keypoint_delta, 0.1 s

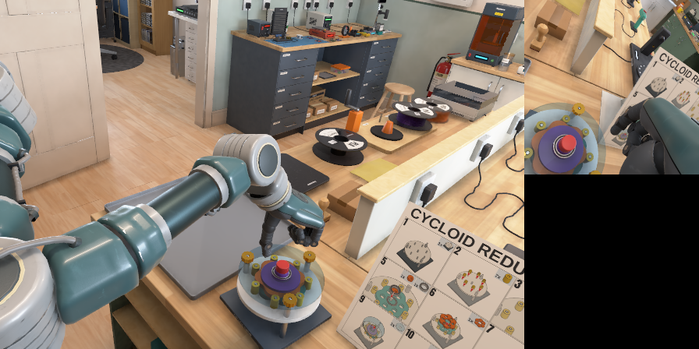R 97 447 523, 0 100 0, 90 -1 43, 42, tips 15 7 125, 15 86 125, 6 44 74, -10 40 66, -21 39 59. Base. Camera 659, 6 51 86, 99 -12 0

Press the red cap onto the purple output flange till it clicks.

R498494492504500501496501497t500500500i500500500m500500500r500500500l499500499
